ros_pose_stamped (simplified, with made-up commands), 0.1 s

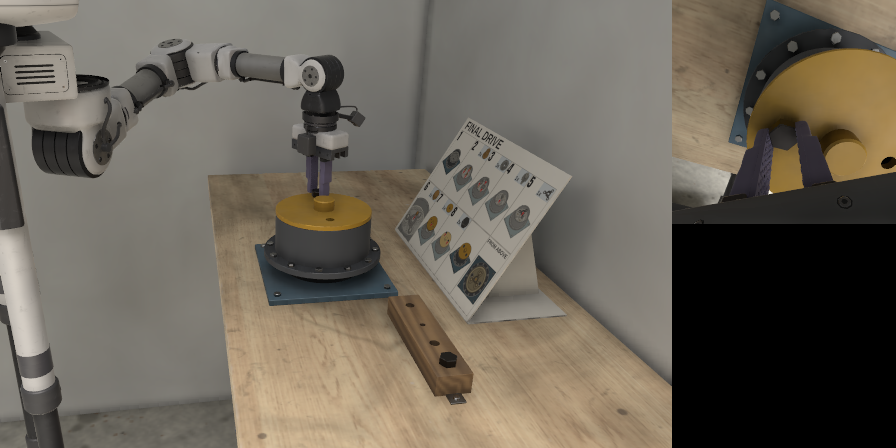R 673 -78 155, 0 0 -100, 25 -97 0, 23. Base. Camera 67 -1140 574, 48 79 -37, 86 -51 4
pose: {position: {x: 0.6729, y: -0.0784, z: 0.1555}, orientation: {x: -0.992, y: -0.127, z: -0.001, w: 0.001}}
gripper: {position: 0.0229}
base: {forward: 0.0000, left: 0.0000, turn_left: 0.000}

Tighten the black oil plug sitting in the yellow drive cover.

pose: {position: {x: 0.6731, y: -0.0786, z: 0.1557}, orientation: {x: -0.991, y: 0.134, z: -0.001, w: 0.000}}
gripper: {position: 0.0129}
